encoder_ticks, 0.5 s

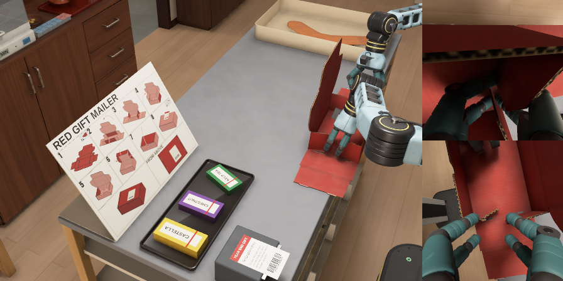R joints 99 51 -94 106 -71 76 -116, 460 -126 941, -1 35 -94, 98 -18 -8, 38, tips 18 -27 131, 19 27 131, -19 27 131, -19 -27 131. L joints 94 24 -101 100 -103 89 167, 481 89 856, 21 22 -95, -3 98 22, 0, tips 18 15 128, 19 1 125, -19 -4 127, -19 10 132. Torso joints 619. Base. Camera 311 1177 1764, 37 -67 -64, -88 -47 -1
3175,2631,980,3250,1239,2908,726,38,18,-27,131,19,27,131,-19,27,131,-19,-27,131,3114,2324,896,3184,876,3063,3949,0,18,15,128,19,1,125,-19,-4,127,-19,10,132,619,0,0,2048

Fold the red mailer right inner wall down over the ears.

3108,2971,972,3279,1477,2874,965,40,18,-28,132,19,28,131,-19,28,131,-19,-29,131,3106,2330,887,3185,863,3048,3948,0,19,6,126,19,10,120,-19,11,120,-19,-16,118,618,0,0,2048
